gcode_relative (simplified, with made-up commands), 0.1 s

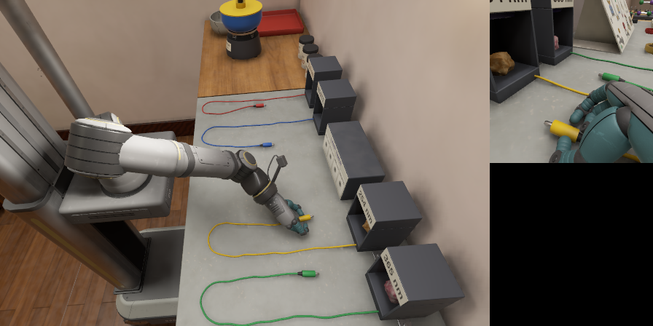R 541 -175 2, 69 7 -72, 10 -99 0, 10, tips 14 23 90, 14 56 92, 5 37 62. Base. Camera 409 -506 631, -1 65 -76, 100 -6 -6

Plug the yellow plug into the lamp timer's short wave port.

G91 G1 X0.0 Y0.0 Z0.0 A0.0 B0.0 C0.0 S8.0
M100 (thumb) 0.0 -1.8 0.1
M100 (index) 0.2 -1.2 0.1
